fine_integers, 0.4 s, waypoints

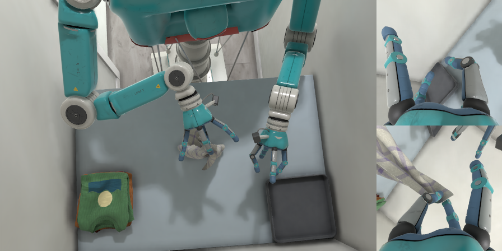R 445 -34 1097, 90 25 -36, 39 -10 91, 0, tips 0 2 122, 75 0 122, 0 8 126, -84 0 118. L 531 124 1031, 88 -31 -35, -33 -94 -1, 34, tips 0 24 123, 90 0 114, 0 -24 123, -96 0 108. Base. Camera 482 -100 1932, -13 2 -99, 16 99 0
44511,-3395,109720,14978,15989,12818,0,0,210,12188,7509,0,12204,0,827,12617,-8395,0,11824,53126,12386,103102,24045,-4188,16687,3389,0,2353,12297,9000,0,11383,0,-2376,12340,-9586,0,10848,0,0,0

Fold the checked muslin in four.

47182,-5305,114772,14788,15385,13096,0,0,3279,9111,7476,0,12196,0,-3878,7080,-8537,0,11762,53120,12401,103096,24045,-4186,16687,3368,0,2331,12379,9362,0,11099,0,-2387,12336,-9577,0,10854,1,-4,8
